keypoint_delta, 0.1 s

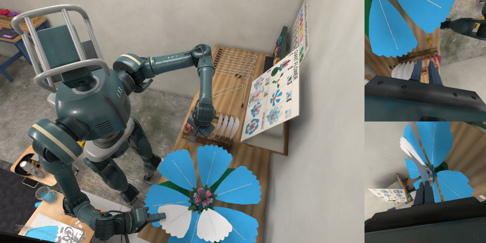R -104 829 163, 79 56 24, -51 83 -22, 1. L 47 779 508, -9 97 24, -74 -22 64, 17. Base. Camera 1877, -3 81 59, 100 3 0

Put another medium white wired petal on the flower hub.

R500507506498505498502497500 L500500500 B500500500
